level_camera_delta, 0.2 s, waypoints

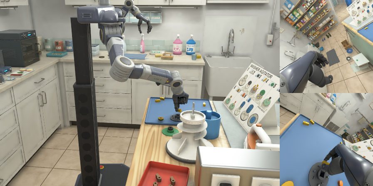R 213 584 1360, 0 100 0, 44 0 90, 0, tips 15 36 124, 16 57 126, 7 45 63, -10 42 56, -22 42 51. L 35 229 2023, 0 100 0, -100 0 -2, 40, tips 15 -19 124, 21 -74 125, 4 -75 125, -12 -75 122, -27 -77 109. Base. Camera 635, 0 34 94, 100 0 0

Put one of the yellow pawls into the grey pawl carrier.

R494504503t501512496i502488495r500500500l500500500 L500500500500500500501t500500500i500501500m500499500r500500500l500500500 B500500500
